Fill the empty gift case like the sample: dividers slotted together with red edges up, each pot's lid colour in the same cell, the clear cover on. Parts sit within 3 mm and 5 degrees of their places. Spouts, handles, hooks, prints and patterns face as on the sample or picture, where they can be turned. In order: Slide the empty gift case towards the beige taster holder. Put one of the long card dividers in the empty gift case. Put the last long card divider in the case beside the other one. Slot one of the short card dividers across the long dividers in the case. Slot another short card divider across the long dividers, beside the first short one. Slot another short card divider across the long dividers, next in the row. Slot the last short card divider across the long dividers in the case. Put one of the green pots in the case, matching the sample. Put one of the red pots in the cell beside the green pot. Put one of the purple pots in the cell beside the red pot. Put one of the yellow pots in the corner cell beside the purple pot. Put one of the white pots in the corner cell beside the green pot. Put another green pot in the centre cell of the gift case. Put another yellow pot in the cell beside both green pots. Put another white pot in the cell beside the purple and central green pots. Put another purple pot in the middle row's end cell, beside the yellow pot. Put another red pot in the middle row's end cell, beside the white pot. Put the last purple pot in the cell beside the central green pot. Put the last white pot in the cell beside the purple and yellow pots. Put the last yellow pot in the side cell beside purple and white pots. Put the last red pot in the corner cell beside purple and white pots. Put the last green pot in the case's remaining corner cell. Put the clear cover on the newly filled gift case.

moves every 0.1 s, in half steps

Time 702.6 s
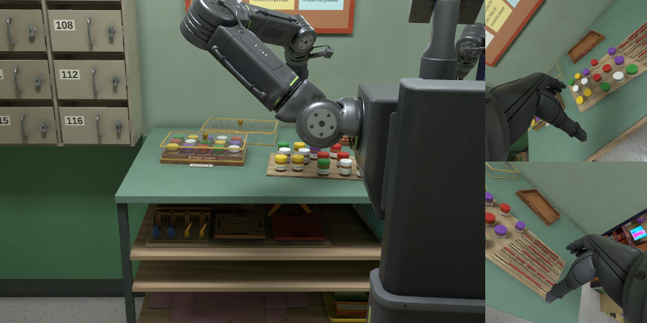C520 R639581608500600500507500600081t513490603i518589604m503590605r489590602l476588586e694537533 L534577596500600500492500400080t513510603i518411604m503410605r489410602l476412586e477522520

R500498498 L500498498
B503502503
B509509512
B518519524
B526528536
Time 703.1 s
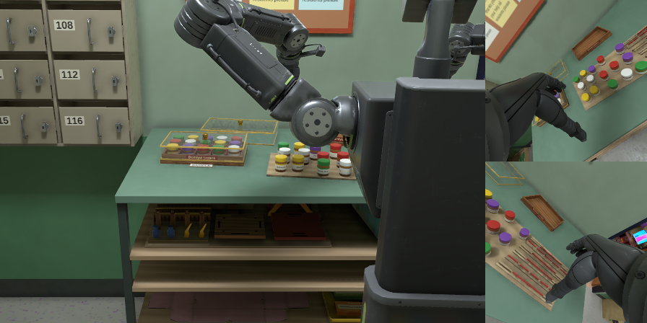C520 R629581615499600500502500600081t513490603i518589604m503590605r489590602l476588586e688537541 L525576598499600500497500400080t513510603i518411604m503410605r489410602l476412586e473522521

B533535545
R491500503 B539541553
B542546558
B543548560
B543547560
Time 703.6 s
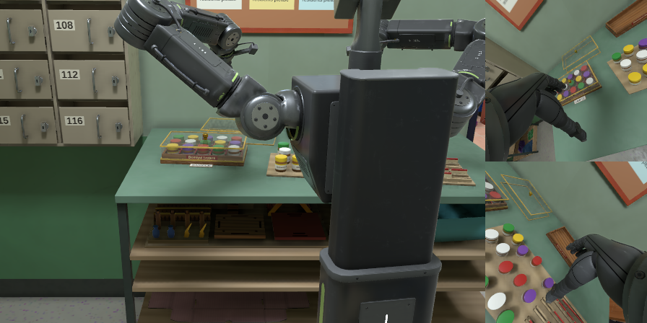C520 R576581644500600499482500598081t513490603i518589604m503590605r489590602l476588586e652537581 L477577606500600500518500402080t513510603i518411604m503410605r489410602l476412586e444522519

B542545558
B538541553
B532535545
B525527535
B518518524
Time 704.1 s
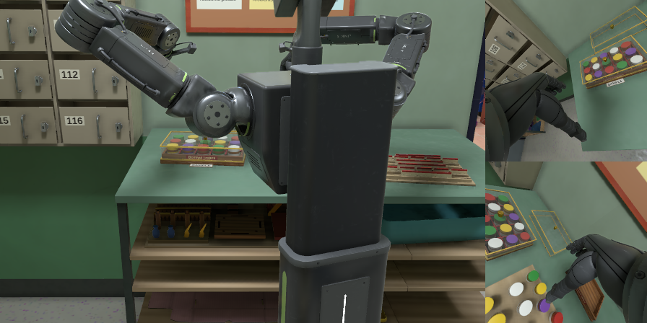C520 R529581658501600500466501594081t513490603i518589604m503590605r489590602l476588586e613537610 L437577603501600500534500406080t513510603i518411604m503410605r489410602l476412586e419522511

B509509512
hold
hold
hold
hold
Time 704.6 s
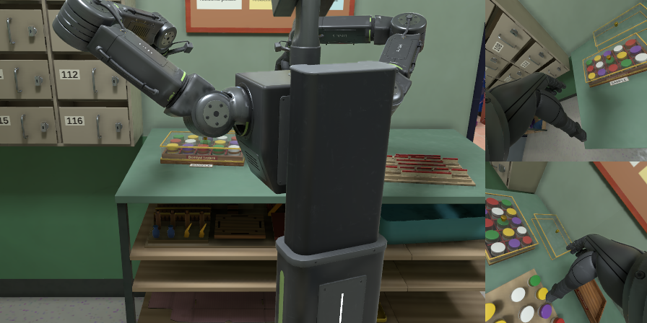C520 R527581658500600500464500593081t513490603i518589604m503590605r489590602l476588586e608537613 L437576603500600500535500406080t513510603i518411604m503410605r489410602l476412586e417522511

hold
hold
hold
hold
hold
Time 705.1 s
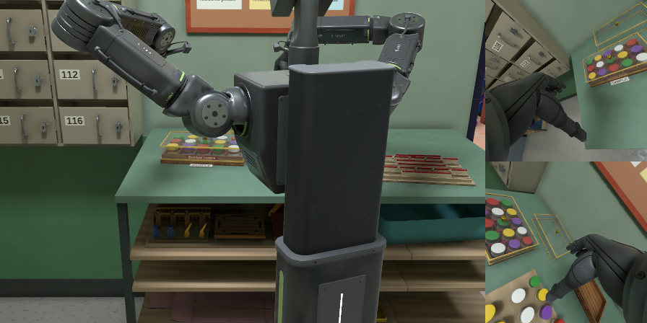C520 R527581658500600500464500593081t513490603i518589604m503590605r489590602l476588586e608537613 L436577603500600500535500406080t513510603i518411604m503410605r489410602l476412586e416522511

Rr500497501
Ri501500500m501500500r500480500l501490505
Ri502500500r501451484l504464503
Rm502500500r502449462l506447484
Rr502466456l505456462
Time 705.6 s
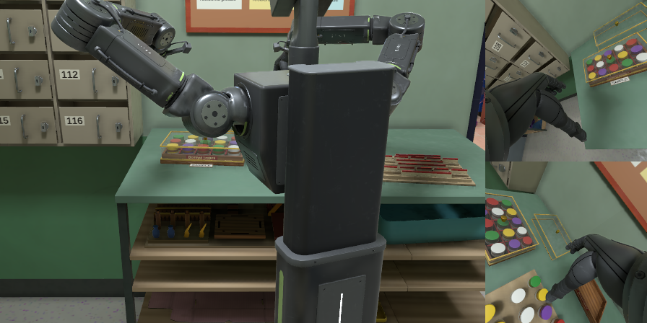C520 R526581658500600500464500593081t513490603i520589604m505590605r491537578l481542583e608537613 L436577603500600500535500406080t513510603i518411604m503410605r489410602l476412586e416522511

Rr501489470l502480462
hold
Rr500500498l500501493
R500500498r500500498
R495500495497502506500l501500498
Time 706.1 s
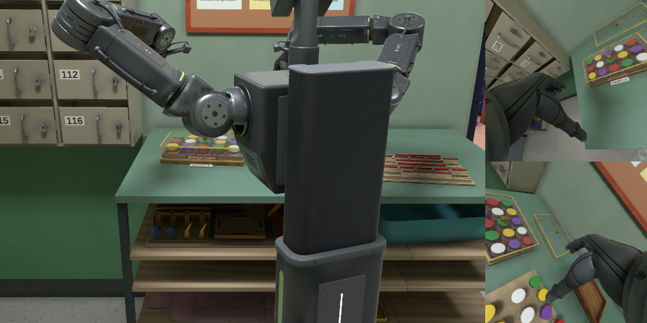C520 R526581658500600500464500593081t513489603i520589604m505590605r491533558l482533551e608537613 L436577603500600500535500406080t513510603i518411604m503410605r489410602l476412586e416522511

R485504491489508516500
R470506484476516532500r500500498
R453504479461526550500e501516508
R438498474445538567500e500520510
R423486474430550583500e502526511
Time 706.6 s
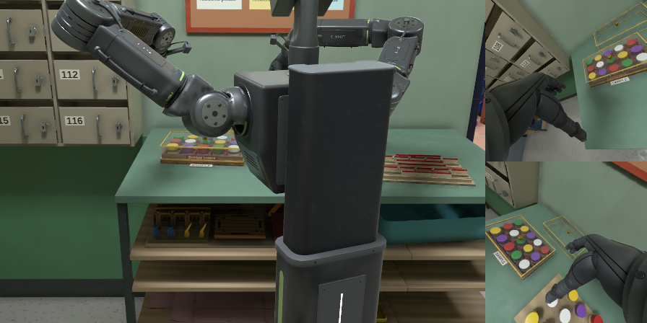C520 R516582654467592477479516596081t513489603i520589604m505590605r491533556l482533550e608539615 L436577603500600500535500406080t513510603i518411604m503410605r489410602l476412586e416522511

R416470479412564596500e504536513
R418448493393576607500e506542513
R428426517374588613500e508546514
R446408549354596620500e510550512
R474400585335600625500
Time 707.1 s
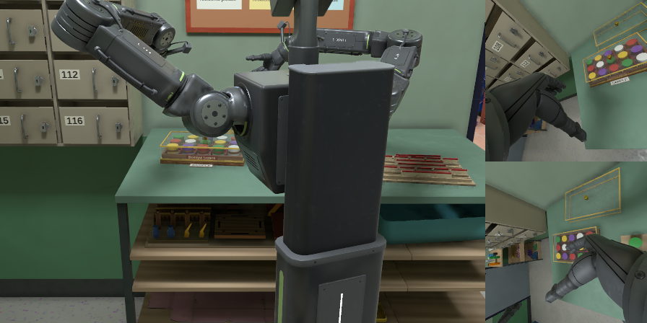C520 R498566656403506475490582557081t513489603i520589604m505590605r491533556l482533550e609548617 L436577603500600500535500406080t513510603i518411604m503410605r489410602l476412586e416522511

R510408622318602628500
R553430656307600634500
R594466678300596641500
R629510686300594649500
R666552684305596658500
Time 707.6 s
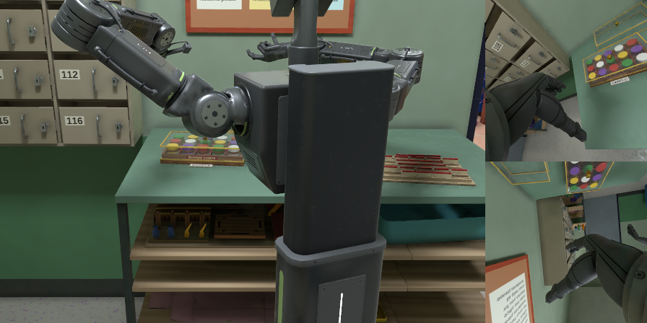C520 R514555695455465582414543471081t513489603i520589604m505590605r491533556l482533550e611560619 L436577603500600500535500406080t513510603i518411604m503410605r489410602l476412586e416522511

R703582671322604663500e519552493
R731608641346616655500e524546488
R738630598367622639500e525540486
R723648548381620621500e523534486
R695656503389612606500e521532485
